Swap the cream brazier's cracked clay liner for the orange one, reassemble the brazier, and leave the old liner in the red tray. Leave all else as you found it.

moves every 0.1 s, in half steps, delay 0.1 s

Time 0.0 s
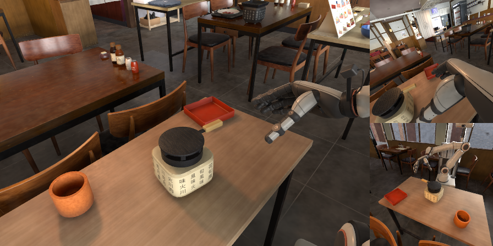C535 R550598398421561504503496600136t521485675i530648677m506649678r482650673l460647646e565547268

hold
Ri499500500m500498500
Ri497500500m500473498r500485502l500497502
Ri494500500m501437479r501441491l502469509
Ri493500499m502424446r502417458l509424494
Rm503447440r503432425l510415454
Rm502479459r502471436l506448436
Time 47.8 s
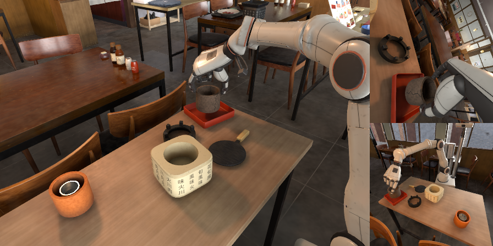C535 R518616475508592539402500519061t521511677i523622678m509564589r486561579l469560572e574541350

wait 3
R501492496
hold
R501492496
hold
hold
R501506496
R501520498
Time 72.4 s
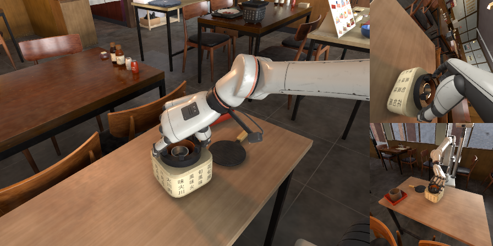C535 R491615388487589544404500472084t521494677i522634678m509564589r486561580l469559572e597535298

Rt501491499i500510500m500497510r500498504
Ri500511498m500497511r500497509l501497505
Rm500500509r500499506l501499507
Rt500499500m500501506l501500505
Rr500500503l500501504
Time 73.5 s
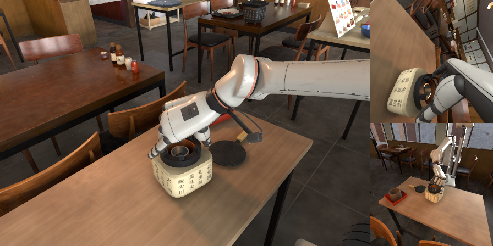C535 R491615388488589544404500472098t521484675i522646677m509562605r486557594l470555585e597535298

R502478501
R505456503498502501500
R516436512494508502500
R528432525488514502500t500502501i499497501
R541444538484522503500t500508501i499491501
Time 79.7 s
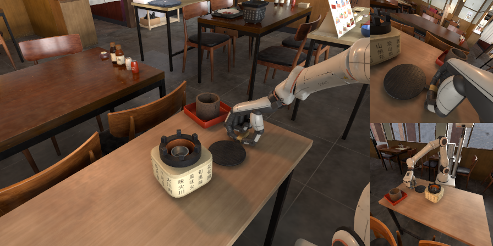C535 R543646431483597482425499566004t524547654i526583656m509561600r486557590l470556581e583535334

R502494499495500504500m500500496r500500496
R502492499490500509500i504482490m500500496r500501496l501501497
R502484501483500513500i504481489m500500496r500501496l500501497
R500476500480500516500m500500496r500501496l500501497
R500468500482500516500m500500496r499501496l500501497
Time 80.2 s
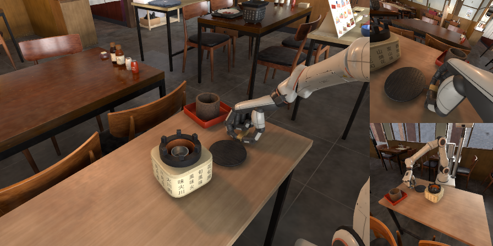C535 R542643430475593472425500566004t524548655i525584657m509561593r486558583l470558576e584536339

R502464499484500515500m500501497r499501497l500501497
R502466499488500510500
R500478500493500506500t503519490m500502498r500502498
R500488500
R500492500497500503500
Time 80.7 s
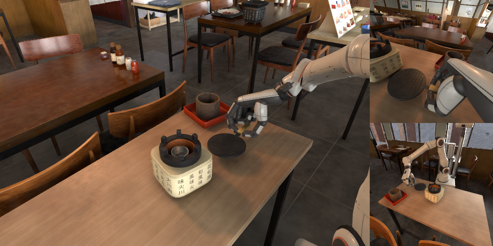C535 R542637430468588465425499566005t524547655i525583657m509564589r486560579l469559573e585537342

hold
hold
hold
R502496499497500503500
R502492499
R501476498
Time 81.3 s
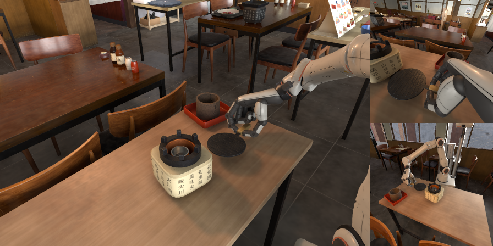C535 R542637430467587464425499566005t524547655i525583657m509564589r486560579l469559573e585537342

R499454498
R499430498
R499410498
R497398497
R494394493
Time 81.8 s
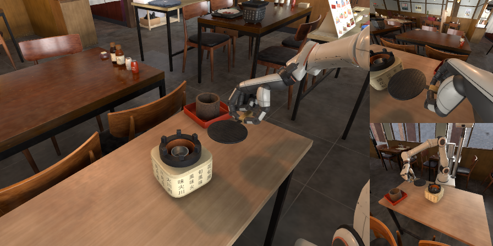C535 R542618430467588464425499566005t524547655i525583657m509564589r486560579l469559573e585535335

R490390488498502501500
R484392482498504501500
R474400476499504502500
R466406469499506502500
R454416457499510502500
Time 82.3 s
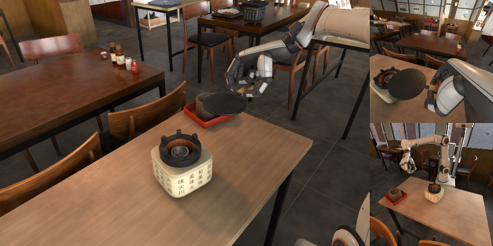C535 R536591425466588466428499569005t524547655i525583657m509564589r486560579l469559573e583533323

R444430446499512502500
R436454440499512502500
R429472436499514502500
R428500434501516502500
R431526437501514504500
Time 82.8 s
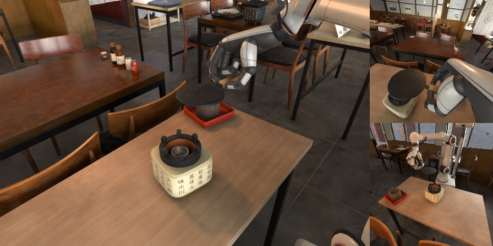C535 R518582409463588472438499578005t524547655i525583657m509564589r486560579l469559573e585533303

R448554453501512504500
R469572472
R483570486499504502500
R494550495
R502528499
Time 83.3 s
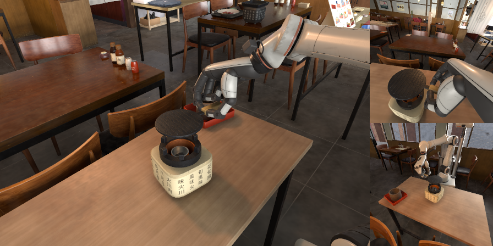C535 R509599401461589475442498582005t524547655i525583657m509564589r486560579l469559573e589534296

R504514501
R502506501
hold
hold
hold
R500510500
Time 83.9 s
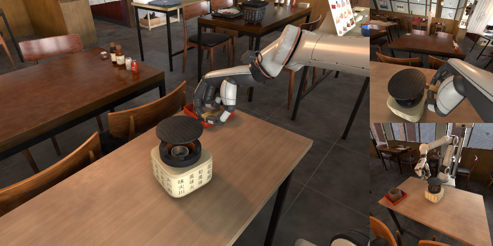C535 R509602402461589475442498582005t524547655i525583657m509564589r486560579l469559573e589534296

R499524502
R499528502
R500522500
R502518499
R502516499
